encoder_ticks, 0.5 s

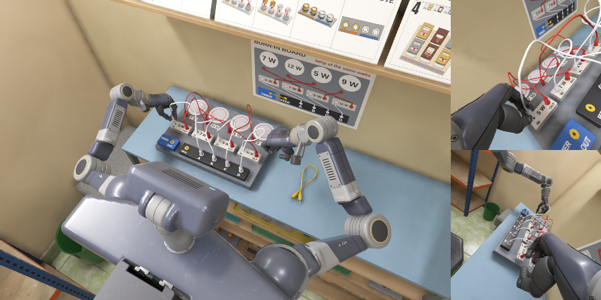R joints 29 76 -58 87 96 -87 -34, 470 -35 211, 0 5 -100, 2 100 5, 9, tips 17 29 106, 18 63 108, 6 43 74, -10 40 66, -21 39 60. L joints 74 70 -67 64 96 -75 -36, 521 448 106, -2 -23 -97, -92 38 -7, 1, tips 14 -38 124, 25 -56 127, 6 -52 124, -10 -43 56, -22 -41 51. Torso joints 525. Base. Camera -108 -265 1202, 44 33 -83, 48 -87 -9
2381,2907,1383,3037,3138,1055,1659,9,17,29,106,18,63,108,6,43,74,-10,40,66,-21,39,60,2891,2840,1290,2779,3136,1193,1633,1,14,-38,124,25,-56,127,6,-52,124,-10,-43,56,-22,-41,51,525,0,0,2048

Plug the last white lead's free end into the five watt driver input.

2376,2817,1324,2727,3080,1103,1309,7,17,31,106,18,63,108,5,43,74,-10,40,66,-21,39,60,2887,2832,1287,2772,3131,1203,1626,0,18,-51,120,21,-41,121,6,-52,124,-10,-43,56,-21,-41,51,525,0,0,2048
